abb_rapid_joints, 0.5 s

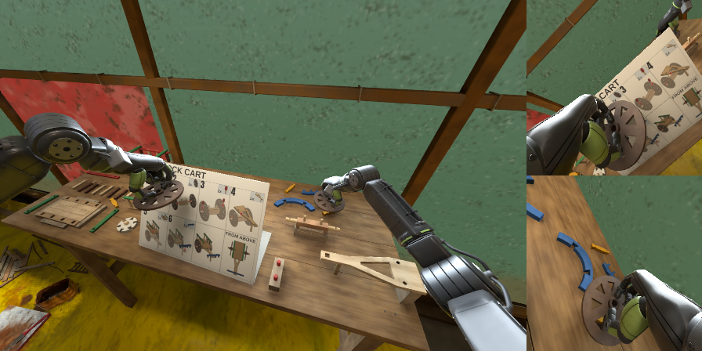R joints 59 24 -43 61 45 -61 -5, 683 -208 61, 8 -9 -99, 91 41 4, 10, tips 18 29 107, 18 63 108, 6 45 62, -10 43 56, -22 42 51. L joints 83 75 -62 115 85 -75 20, 456 306 256, 0 0 -100, -94 34 0, 10, tips 17 -29 107, 18 -63 108, 6 -44 63, -10 -42 56, -22 -42 50. Torso joints 395. Base. Camera 110 7 581, 81 7 -59, 8 -100 0
T_ROB_R: MoveAbsJ [58.6,24.2,-43.4,61.0,45.4,-61.0,-4.6], vmax, fine, tool0;
T_ROB_R: g_MoveTo 9.8;
T_ROB_R: Set_thumb [17.9,29.4,106.7];
T_ROB_R: Set_index [17.6,63.4,107.8];
T_ROB_R: Set_middle [6.2,45.0,62.4];
T_ROB_R: Set_ring [-10.4,42.9,55.7];
T_ROB_R: Set_little [-22.0,42.1,50.7];
T_ROB_L: MoveAbsJ [83.0,75.0,-62.4,114.9,84.7,-74.7,20.2], vmax, fine, tool0;
T_ROB_L: g_MoveTo 9.6;
T_ROB_L: Set_thumb [17.3,-29.4,106.7];
T_ROB_L: Set_index [17.6,-63.4,108.0];
T_ROB_L: Set_middle [6.3,-44.5,62.9];
T_ROB_L: Set_ring [-9.9,-42.3,55.8];
T_ROB_L: Set_little [-21.8,-42.0,50.4];
Set_torso [394.5];
Set_base [0.0,0.0,0.0];

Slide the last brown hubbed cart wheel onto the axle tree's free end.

T_ROB_R: MoveAbsJ [58.7,23.9,-43.5,60.6,45.4,-60.9,-4.7], vmax, fine, tool0;
T_ROB_R: g_MoveTo 0.0;
T_ROB_R: Set_thumb [18.0,41.0,101.6];
T_ROB_R: Set_index [19.8,51.7,102.0];
T_ROB_R: Set_middle [6.2,45.0,62.3];
T_ROB_R: Set_ring [-10.6,43.2,55.5];
T_ROB_R: Set_little [-21.6,42.1,50.8];
T_ROB_L: MoveAbsJ [83.0,75.0,-62.4,114.6,84.6,-74.6,20.0], vmax, fine, tool0;
T_ROB_L: g_MoveTo 0.0;
T_ROB_L: Set_thumb [18.2,-41.0,101.0];
T_ROB_L: Set_index [19.9,-50.5,101.5];
T_ROB_L: Set_ring [-10.0,-42.5,55.6];
T_ROB_L: Set_little [-21.5,-42.0,50.3];
Set_base [-47.9,-13.4,-9.9];
